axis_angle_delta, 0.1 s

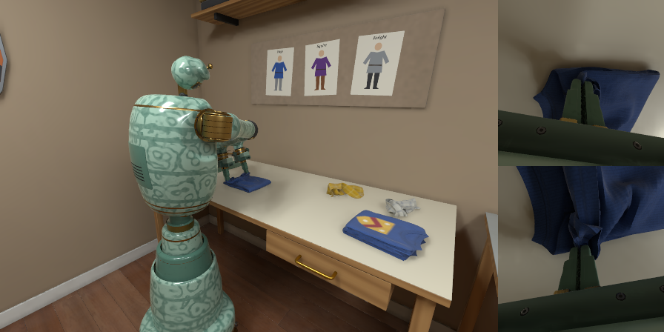R 368 110 844, 2 -24 -97, 14 -96 25, 2. L 539 130 845, 4 -39 -92, 4 -92 39, 3. Base. Camera -436 -949 1320, 65 70 -29, 73 -68 -1

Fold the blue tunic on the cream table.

right position: 0.0 0.3 -0.7; rotation: -0.82 -0.24 0.52 1.0; gripper: 0.0
left position: 0.1 0.3 -0.7; rotation: -0.99 -0.16 0.00 2.1; gripper: 0.5
base: 0.0 0.0 0.0
